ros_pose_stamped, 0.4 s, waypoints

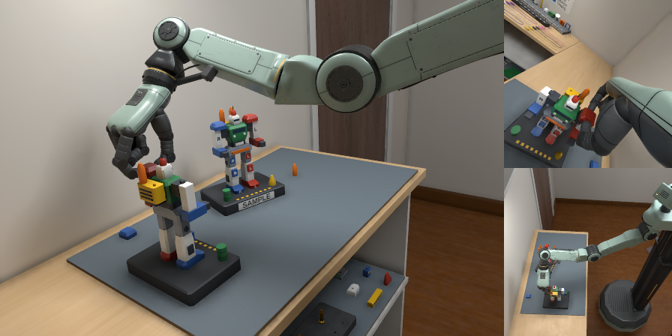R 749 305 206, -1 2 -100, 3 100 2, 12, tips 24 34 128, 24 77 131, 8 53 76, -14 52 67. Base. Camera 137 724 476, 61 -71 -36, -78 -62 -8
pose: {position: {x: 0.7487, y: 0.3055, z: 0.2056}, orientation: {x: -0.015, y: -1.000, z: -0.012, w: 0.004}}
gripper: {position: 0.0125}
thumb: {thumb_x: 0.0237, thumb_y: 0.0338, thumb_z: 0.1284}
index: {index_x: 0.0239, index_y: 0.0773, index_z: 0.1306}
middle: {middle_x: 0.0080, middle_y: 0.0535, middle_z: 0.0761}
ring: {ring_x: -0.0142, ring_y: 0.0517, ring_z: 0.0674}
base: {forward: 0.0000, left: 0.0000, turn_left: 0.000}

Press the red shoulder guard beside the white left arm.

pose: {position: {x: 0.7488, y: 0.3060, z: 0.2100}, orientation: {x: -0.015, y: -1.000, z: -0.010, w: 0.001}}
gripper: {position: 0.0000}
thumb: {thumb_x: 0.0239, thumb_y: 0.0405, thumb_z: 0.1261}
index: {index_x: 0.0250, index_y: 0.0698, index_z: 0.1277}
middle: {middle_x: 0.0080, middle_y: 0.0535, middle_z: 0.0760}
ring: {ring_x: -0.0143, ring_y: 0.0518, ring_z: 0.0674}
base: {forward: -0.0002, left: 0.0000, turn_left: 0.000}
